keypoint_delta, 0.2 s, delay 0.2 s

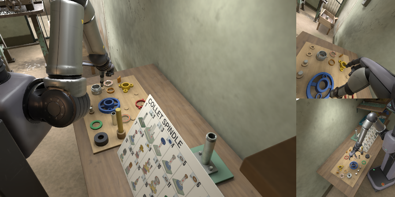R -204 545 829, -13 99 3, 23 0 97, 48, tips 13 -2 105, 13 81 105, 5 37 62, -9 34 55. Base. Camera 730, -1 62 78, 100 1 0

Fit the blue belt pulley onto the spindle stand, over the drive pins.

R530536463434482566481483534t500501500i500500501m500500500r500500500 B500500500
